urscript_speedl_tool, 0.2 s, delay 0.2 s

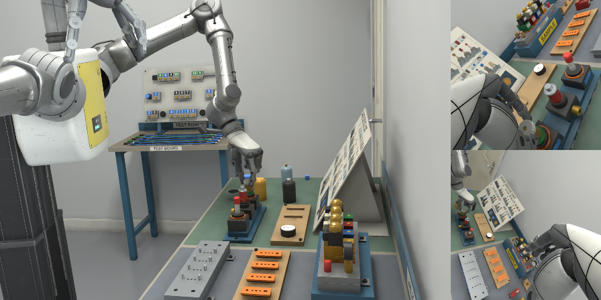R -217 14 855, 0 100 0, 93 0 36, 104, tips 9 -10 133, 25 112 135, 7 113 135, -11 113 131. L 31 426 1340, 0 100 0, -71 0 71, 10, tips 16 -32 134, 19 -68 136, 7 -49 67, -11 -46 60. Base. Camera 535, -2 24 97, 100 8 0

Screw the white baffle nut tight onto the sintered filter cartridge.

speedl(in_tool([-0.005, -0.003, 0.001, 0.00, 0.00, 0.00]), a=5) # right
rq_move(0) # right
set_thumb([0.000, 0.000, 0.000]) # right
set_index([0.000, 0.000, 0.000]) # right
set_middle([0.000, 0.000, 0.000]) # right
set_ring([0.000, 0.000, 0.000]) # right
speedl(in_tool([0.005, -0.003, -0.001, 0.01, -0.02, 0.03]), a=5) # left
rq_move(255) # left
set_thumb([0.000, 0.000, 0.000]) # left
set_index([0.000, 0.000, 0.000]) # left
set_middle([0.000, 0.000, 0.000]) # left
set_ring([0.000, 0.000, 0.000]) # left
set_base([0.000, 0.000, 0.00])
